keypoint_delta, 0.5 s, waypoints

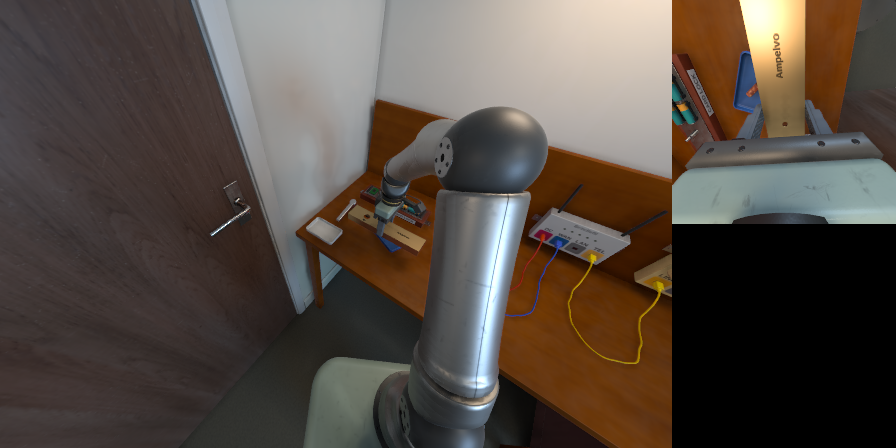R 165 580 505, 0 100 -1, -62 -1 -79, 56. Camera 1459, 0 75 67, 100 0 0

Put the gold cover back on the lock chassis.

R575495690495500494507501510
